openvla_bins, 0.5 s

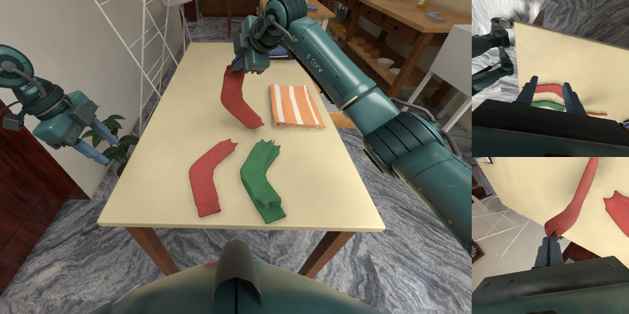R 2 -254 572, -42 4 91, 10 100 1, 3. L -297 -18 480, 32 59 74, 1 -79 62, 49. Base. Head 0 46. Camera 638, 0 -70 -72

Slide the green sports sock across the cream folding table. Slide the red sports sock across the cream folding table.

111 127 129 128 127 127 2 128 128 128 128 128 128 114 128 128 128 128 128
